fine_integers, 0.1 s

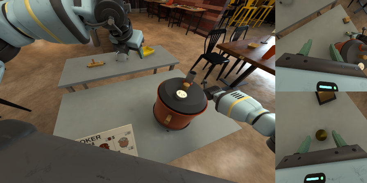R 716 -306 58, 57 10 -82, 19 -98 0, 71. L 571 112 427, 55 -15 -82, -26 -97 0, 59. Base. Head 12 49. Camera 181 16 629, 64 14 -75, 21 -98 0
71619,-30583,5806,-29321,-2797,-9301,7092,57112,11198,42657,28943,-3822,9140,5940,0,0,0,2088,8552

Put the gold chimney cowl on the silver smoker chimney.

72280,-30336,3804,-29342,-2801,-9368,7092,57116,11205,42649,28941,-3822,9137,5940,15,-16,0,2085,8552
